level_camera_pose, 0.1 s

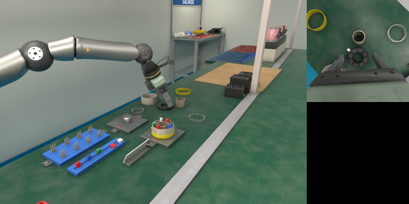R 47 352 896, 40 91 13, 30 0 -95, 88. Base. Camera 386, -1 37 93, 100 1 0
R512588474540591513530500405088 B500500500

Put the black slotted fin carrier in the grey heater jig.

R512589474540591513530500405088
